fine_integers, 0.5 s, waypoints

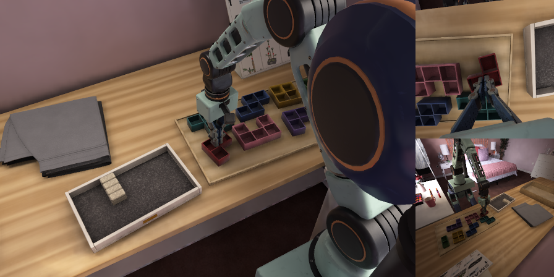R 516 30 44, 1 0 -100, -17 99 0, 2. Camera -118 366 876, 59 -29 -76, -45 -89 -2
51591,2956,4388,-2607,31190,-27,178

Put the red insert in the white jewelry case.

51385,3344,9045,-2416,31212,10,0
